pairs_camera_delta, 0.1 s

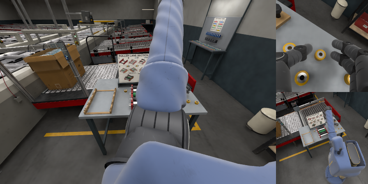R 472 -22 1015, 74 38 55, 46 32 -83, 43, tips 0 -33 176, 15 32 178, -15 32 178. Base. Head -74 37. Camera 653, 0 -80 -60

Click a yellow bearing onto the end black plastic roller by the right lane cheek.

position x=+1 y=+4 z=+2 grip=-1 thumb thumb_x=+0 thumb_y=+0 thumb_z=+0 index index_x=+0 index_y=+0 index_z=+0 middle middle_x=+0 middle_y=+0 middle_z=+0 | base forward=+0 left=+0 turn_left=+0.0 | head pan=+0.1 tilt=+0.0
